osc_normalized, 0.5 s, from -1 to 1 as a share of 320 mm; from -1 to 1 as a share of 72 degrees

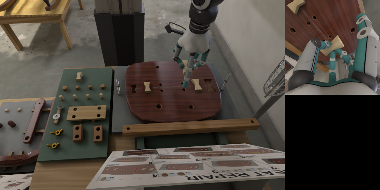R 474 272 980, -1 -1 -100, -2 100 -1, 16, tips 0 -18 146, 89 -29 145, 9 13 145, -8 12 145, -98 -32 141. Base. Camera 958 70 1435, -61 4 -79, 6 100 1

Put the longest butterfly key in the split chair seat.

[0.064, 0.293, -0.125, -0.001, -0.001, -0.011, 0.98, 0.000, 0.000, 0.000, 0.000, 0.000, 0.000, 0.004, -0.001, -0.002, -0.004, -0.001, 0.000, 0.000, 0.000, 0.000, 0.000, 0.000, 0.000]
